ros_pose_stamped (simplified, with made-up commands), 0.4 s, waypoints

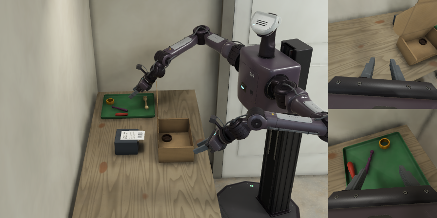R 579 -486 93, 60 -35 -72, -51 -86 0, 81. L 505 282 215, 57 -51 -64, -67 -74 0, 36. Base. Camera 1085 1585 1241, -27 -82 -51, -95 32 -1
right_pose: {position: {x: 0.5793, y: -0.4861, z: 0.0935}, orientation: {x: 0.894, y: -0.244, z: 0.362, w: 0.100}}
right_gripper: {position: 0.0807}
left_pose: {position: {x: 0.5046, y: 0.2824, z: 0.2147}, orientation: {x: 0.846, y: -0.324, z: 0.396, w: 0.152}}
left_gripper: {position: 0.0360}
base: {forward: 0.0000, left: 0.0000, turn_left: 0.000}

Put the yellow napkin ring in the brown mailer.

right_pose: {position: {x: 0.6624, y: -0.5508, z: 0.0720}, orientation: {x: 0.886, y: -0.240, z: 0.383, w: 0.100}}
left_pose: {position: {x: 0.5048, y: 0.2826, z: 0.2146}, orientation: {x: 0.846, y: -0.324, z: 0.396, w: 0.153}}
